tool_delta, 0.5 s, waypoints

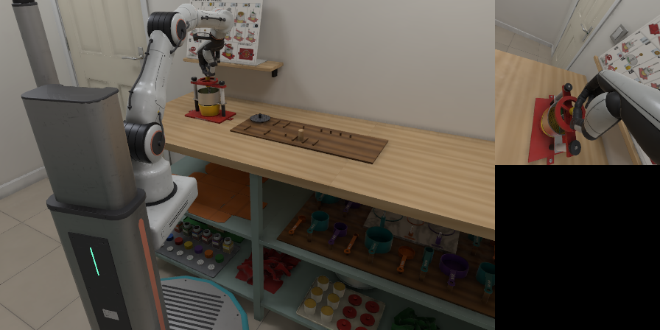R -196 445 1691, 0 100 2, -48 -2 88, 0, tips 24 56 154, 27 74 156, 9 62 103, -14 57 92, -30 56 83. Base. Camera 1495, -1 48 88, 100 3 0

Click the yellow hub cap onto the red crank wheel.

R500499508t500504499i500496498m500500494r499502494l500501495 B500500500
